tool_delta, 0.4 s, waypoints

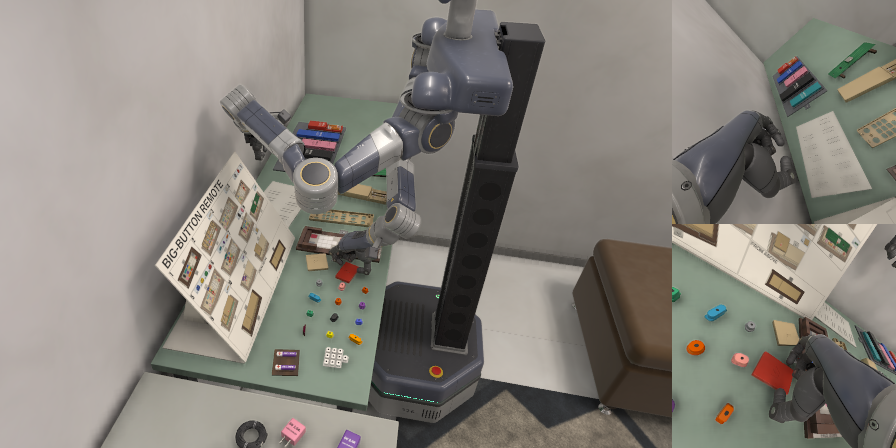R 65 912 926, -2 100 1, -88 -2 47, 26, tips 16 19 106, 16 75 108, 6 44 74, -9 40 66, -21 39 60. L -183 711 1164, 0 100 0, -13 0 -99, 8, tips 17 -31 106, 18 -63 108, 6 -43 74, -10 -41 66, -22 -39 59. Base. Camera 915, 2 63 77, 100 -3 0

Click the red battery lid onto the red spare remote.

R500500502500500500497t500502500i501496499m500500499r500500500l500499499 L500500500500500500500t500500500i500500499m500500499r499500499l500500500 B500500500
